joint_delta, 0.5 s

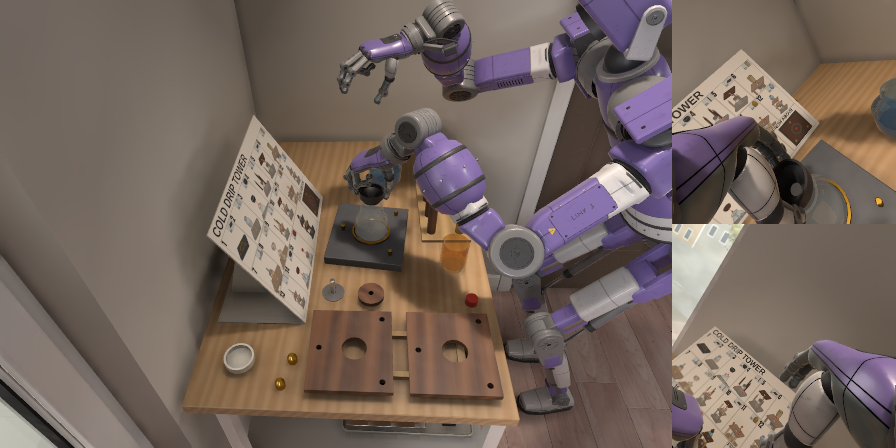R joints 94 21 -33 113 30 -88 32, 608 -41 350, 45 18 -88, 83 27 48, 70, tips 15 4 125, 24 89 125, 7 89 125, -10 40 66. L joints 82 20 -36 101 36 -93 21, 588 58 156, 0 0 -100, -92 39 0, 53, tips 16 -11 124, 24 -79 126, 6 -79 125, -10 -41 60. Torso joints 363. Base. Camera 581 892 827, 8 -73 -68, -100 -6 -5

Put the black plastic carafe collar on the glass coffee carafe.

R500500500500500500500499t500500500i500500500m500500500r500500500 L476506502502491526502485t500493500i499503500m500503499r500500500
